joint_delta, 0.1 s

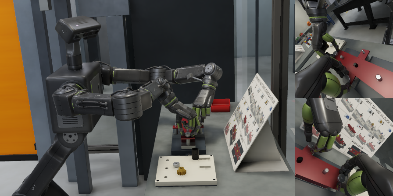R joints 97 39 -96 117 57 -84 89, 488 -117 88, 1 1 -100, 99 -13 1, 21, tips 15 28 125, 24 63 126, 6 64 126, -10 40 66, -22 39 60. L joints 82 8 -65 48 104 -95 -76, 540 7 90, -1 1 -100, 46 89 1, 21, tips 15 -29 125, 24 -65 126, 6 -66 126, -10 -40 66, -22 -39 60. Torso joints 392. Base. Camera 525 -1689 703, -12 95 -28, 99 10 -7

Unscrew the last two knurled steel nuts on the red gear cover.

R500500500499500501499483t500503499i500496499m500496500r500501500l500500500 L500499500498499500499483t500497500i500503499m500504499r500501499l500500500 B500500500
